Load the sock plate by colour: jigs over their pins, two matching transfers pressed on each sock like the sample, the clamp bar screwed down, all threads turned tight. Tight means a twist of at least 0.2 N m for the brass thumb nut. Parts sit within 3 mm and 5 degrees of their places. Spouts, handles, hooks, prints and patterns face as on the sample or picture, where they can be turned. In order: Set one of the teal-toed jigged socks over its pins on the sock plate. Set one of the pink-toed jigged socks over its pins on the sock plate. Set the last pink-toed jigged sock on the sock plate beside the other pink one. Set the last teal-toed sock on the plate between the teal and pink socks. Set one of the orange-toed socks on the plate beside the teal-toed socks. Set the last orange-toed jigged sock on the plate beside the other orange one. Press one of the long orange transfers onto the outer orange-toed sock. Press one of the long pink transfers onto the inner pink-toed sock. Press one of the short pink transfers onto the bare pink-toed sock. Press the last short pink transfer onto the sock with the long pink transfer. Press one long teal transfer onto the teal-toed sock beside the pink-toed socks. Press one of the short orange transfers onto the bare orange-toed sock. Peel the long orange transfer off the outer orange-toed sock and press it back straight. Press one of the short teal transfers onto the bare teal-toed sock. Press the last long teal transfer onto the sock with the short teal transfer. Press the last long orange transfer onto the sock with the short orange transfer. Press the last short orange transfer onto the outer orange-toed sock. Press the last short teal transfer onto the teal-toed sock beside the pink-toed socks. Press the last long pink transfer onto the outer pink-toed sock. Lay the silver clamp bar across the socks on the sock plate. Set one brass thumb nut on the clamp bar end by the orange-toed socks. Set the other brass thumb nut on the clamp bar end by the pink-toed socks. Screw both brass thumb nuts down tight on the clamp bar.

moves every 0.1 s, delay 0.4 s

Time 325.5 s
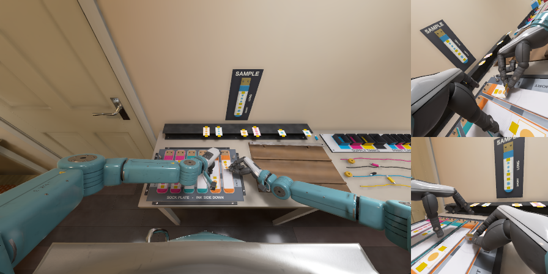C550 R530648326420559511495474597000t515539624i517549624m507545563e613585259 L511642332526593525449535421063t515507624i515402626m507457574e417583287 E500550

L493499502508516495500
L494499502508514495500
R500500500 L495500501506510497500
L497501500503506498500
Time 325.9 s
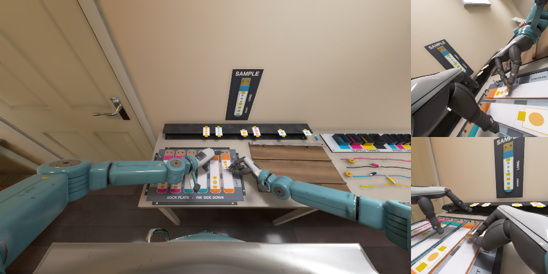C550 R530648326420559511495474597000t515539624i517549624m507545563e613585259 L509641333538587530438548439063t515507624i515402626m507457574e411584284 E500550

hold
L500500500
hold
hold
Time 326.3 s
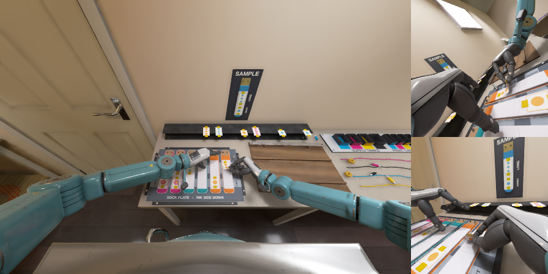C550 R530648326420559511495474597000t515539623i517549624m507545563e613585259 L507641333549582530430558458063t515507624i515402626m507457574e408590276 E500550

hold
Lt505497501i500495499m500500501
Lt533477500i502484494m499501515
Lt555449488i507467483m497471545
Lt553424468i509464477m497419544
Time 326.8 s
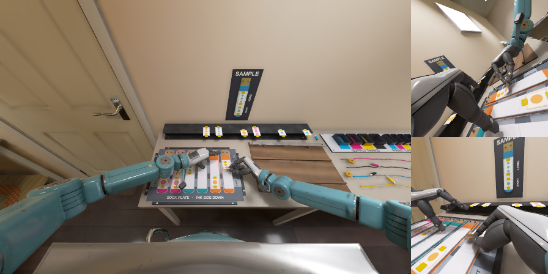C550 R530648326420559511495474597000t515539623i517549624m507545563e613585259 L507641333551581530430559460063t515507624i515402626m507457574e408592274 E500550

Lt518415453i509471477m499398515
Lt492436460m501421488
Lt479464478m501464481
Ri502489495 Lt489489494i500502502m500491493
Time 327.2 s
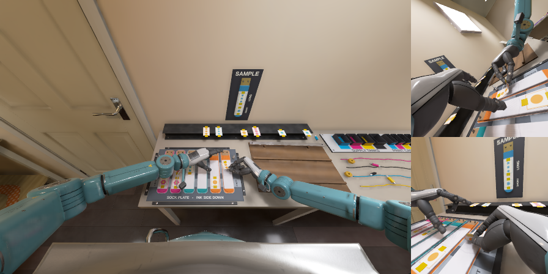C550 R530648326420559511495474597000t515539623i517549624m507545563e613585259 L507641333551581530430559460047t570463615i521372612m504431620e408592274 E500550

Rt501511495i502490495 Lt494504505i494520518m499519511
Rt502511496i502489495 Lt492520512i491553530m499567515
Ri502490495 Lt481534511i493581524m501597484
Rt502511496 Lt470543501i497574509m503579458
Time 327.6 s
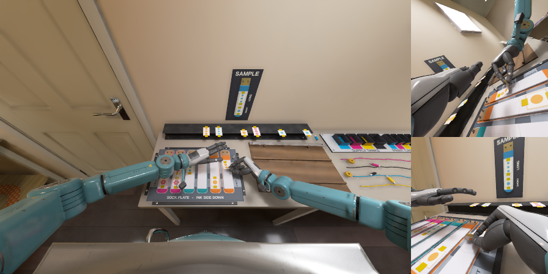C550 R530648326420559511495474597000t515539623i517549624m507545563e613585259 L507641333551581530430559460031t563401576i526358598m504353608e408592274 E500550

Ri502491496 Lt472536494m502539456
Rt502510496 Lt480525493i500514497m501509478
Lt489513498m500502493
Lt496504499i499498501m500500495
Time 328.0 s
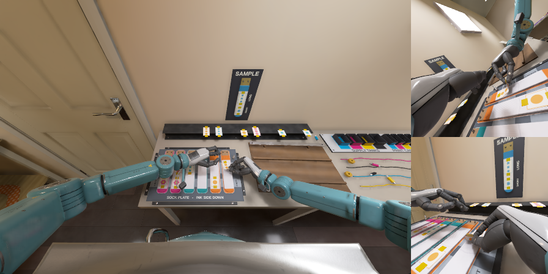C550 R530648326420559511495474597000t515539623i517549624m507545563e613585259 L507641333551581530430559460000t547423589i517421629m505437612e408592274 E500550

R500500500500501500500t501507496i501493497 Lt498502498i500502500
R500500501500503500500t501508497e499504495
R499499501500505500500e498507490 Li501505499
R499499501500507500500t501508498e497511485
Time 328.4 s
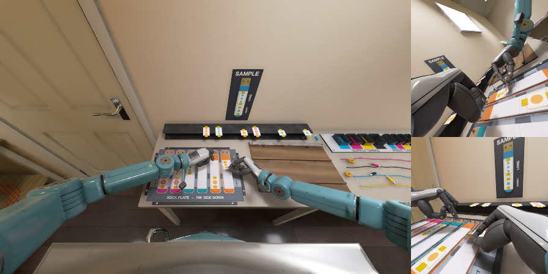C550 R530648326420559511495474597000t516539623i518549624m507545563e613585259 L507641333551581530430559460000t523454582i517448626m506457578e408592274 E500550

R499500501500507500500 Li500502499
R499500501500507500500t501508498
R500501501500505499500i500494497
R500502499
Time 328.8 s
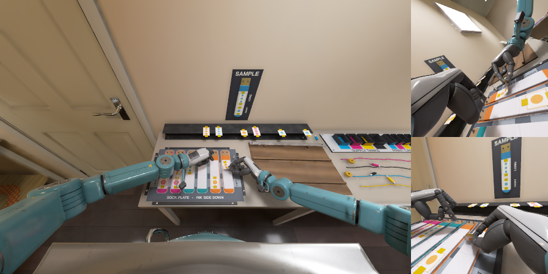C550 R530648327421559517501475597000t516538623i519549624m507545563e612588255 L507641333551581530430559460000t522455580i518452625m506456575e408592274 E500550

R500503499501501500500i500493497 Li500498501
R500504499t501508498
R500504499
hold
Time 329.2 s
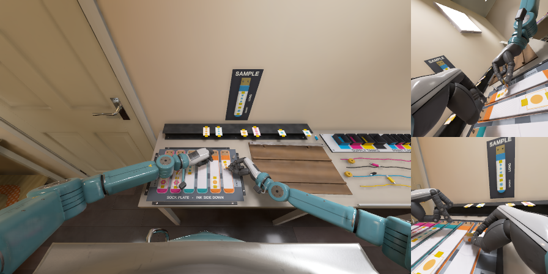C550 R530648327423560522508475596000t516538623i518549624m507545563e611591251 L507641333551581530430559460000t521456580i518454624m506456575e408592275 E500550

R500502500
R500501500
hold
hold
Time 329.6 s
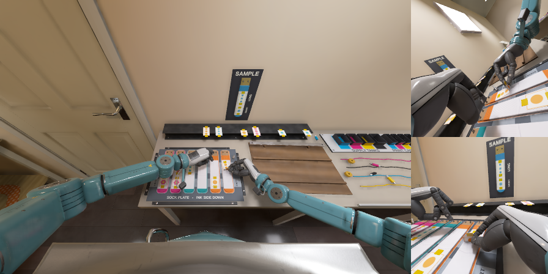C550 R530649327423559523508474596000t516539623i517550624m507545563e610591251 L507641333551581530430559460000t521456580i518452625m506456575e408592275 E500550

hold
R500500500500502500500
R500499500500505500500
R500498500500507500500e496507490
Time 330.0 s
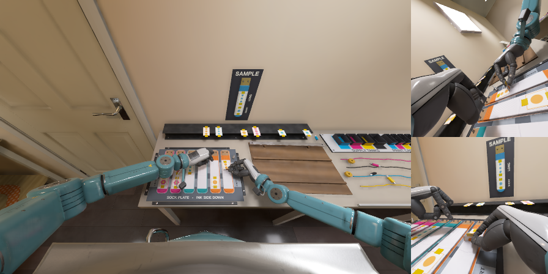C550 R530650327423559523508474596000t516539623i517550624m507545563e610591251 L507641333551581530430559460000t521456580i518452625m506456575e408592274 E500550

R500498501500508500500
R500499501500507500500
R500500501500505500500
R500501500500503500500
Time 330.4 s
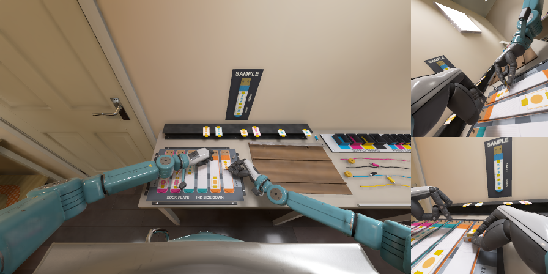C550 R530649327424559527514474596000t516539623i517550624m507545563e609593248 L507641333551581530430559460000t521456580i518452625m506456575e408592274 E500550

R500502500
hold
hold
hold
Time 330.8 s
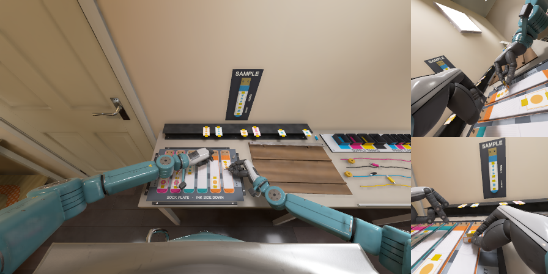C550 R531649327427560532521474594000t516539624i517550624m507545563e609594247 L507641333551581530430559460000t521456580i518452625m506456575e408592275 E500550

hold
hold
hold
R500500499
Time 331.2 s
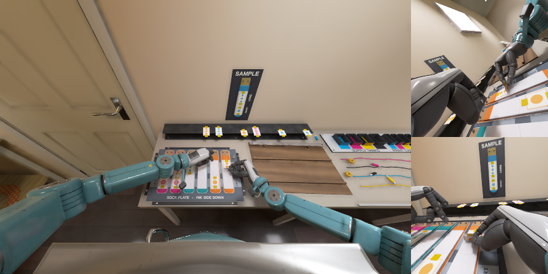C550 R531650327427560533522474594000t516539623i517550624m507545563e608594247 L507641333551581530430559460000t521456580i518452625m506456575e408591274 E500550

hold
hold
hold
R499500500 L505503502
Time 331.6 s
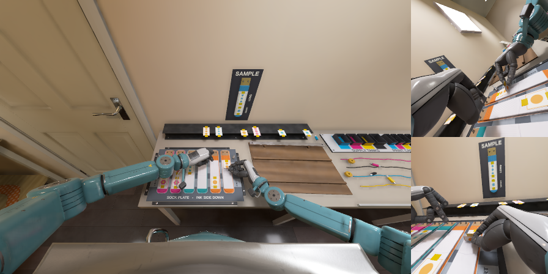C550 R531650327427559533522474594000t516539623i517550624m507545563e608594247 L507641333551581530430559460000t521456580i518452625m506456575e408591274 E500550

L511505503
R499500499500499500500 L517507504
R499500499 L520509505
R499500499500499500500 L521510506
L520509506
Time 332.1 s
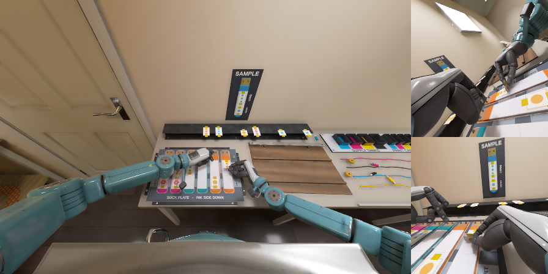C550 R531650327427560533522474594000t516539623i517550624m507545563e608594247 L507641334551581530430559460000t521456580i518452625m506456575e409592275 E500550

R499500500 L515506505
L509504503
L504502501
hold
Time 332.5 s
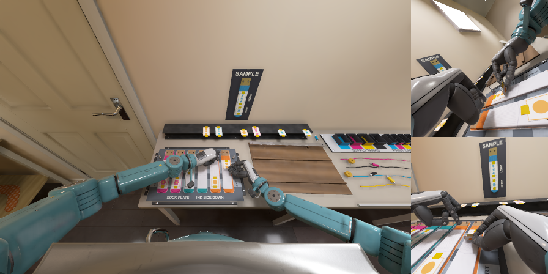C550 R530650326426560532520474594000t516539623i517550624m507545563e608594247 L516645336551581529430559460000t521456580i518452625m506456575e420596276 E500550

hold
hold
L497496493
L494492484
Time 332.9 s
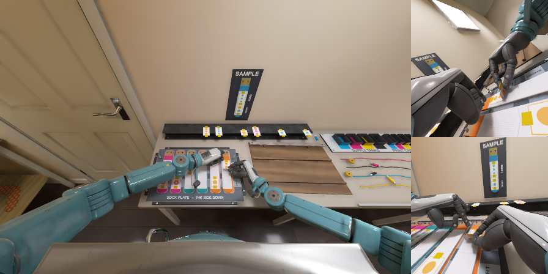C550 R530650326426560532520474594000t516539623i517550624m507545563e608594247 L520647337551581530430559460000t521456580i518452625m506456575e423597276 E500550

L493492476
L497494472
L504500469
L511506468
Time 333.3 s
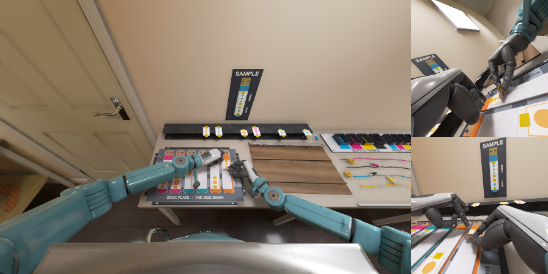C550 R530650326426560532520474594000t516539623i517550624m507545563e608594247 L519646335551581530430559460000t521456580i518452625m506456575e422596276 E500550

L514508469e504509490
L513508472e506508490
L509509481e506509489
L505511490
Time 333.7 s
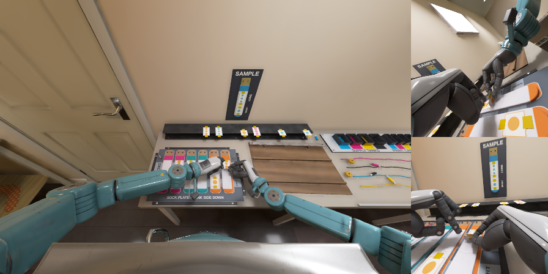C550 R530650326426560532520474594000t516539623i517550624m507545563e608594247 L520645322550581530430559459000t521456580i518452625m506456575e415596273 E500550

L502511497
L500509500
L499507500
L499505499
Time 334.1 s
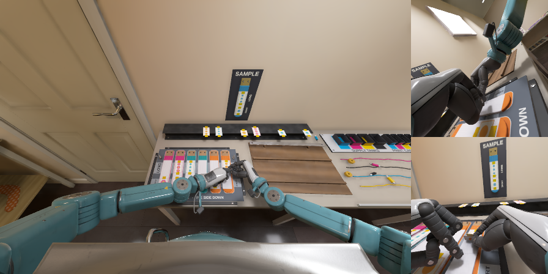C550 R530650326426560532520474594000t516539623i517550624m507545563e608594247 L524649313551581530430559460000t521456580i518452625m506456575e418600268 E500550

R500499500 L501503500
R500498500 L502502500
R500497501 L503502500
R500496502 L503502500i499500500
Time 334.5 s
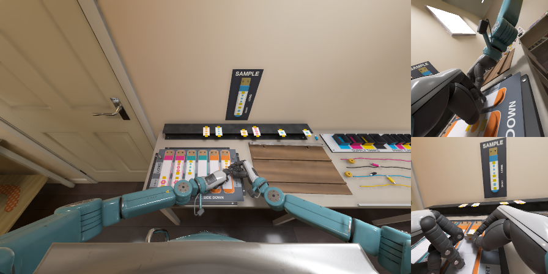C550 R530650326426560532520474594000t516539623i517550624m507545563e608594247 L524652313551581530430559460000t521456580i518452625m506456575e419603265 E500550

R500494502
R500493502
R500494502
R500495502
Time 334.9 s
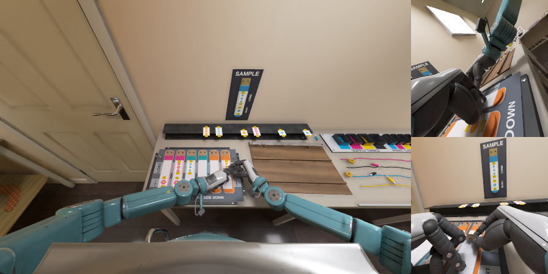C550 R530649327426560532520474594000t516539623i517550624m507545563e609594247 L524652313551581530430559460000t521456580i518453624m506456575e420603265 E500550

R500496501 L501502500
R500497501 Li499499500
hold
hold
